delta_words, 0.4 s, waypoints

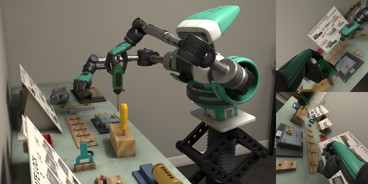R -281 468 1640, -14 95 -27, -17 -29 -94, 8, tips 17 31 106, 18 63 107, 7 43 74, -10 41 66, -21 39 59. L -98 300 1467, -2 100 -1, 100 2 9, 36, tips 20 -20 125, 24 -72 126, 7 -69 126, -10 -43 56, -22 -42 51. Base. Camera 577, 0 26 97, 100 1 0

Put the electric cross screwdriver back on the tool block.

R left 2 down 1 near 1 tipaway 0 open 1t500500500i500499500m500500500r500500500l500500500 L right 7 up 19 near 91 cw 9 close 15t501465488i498519495m499516493r500500500l501501501 B500500500
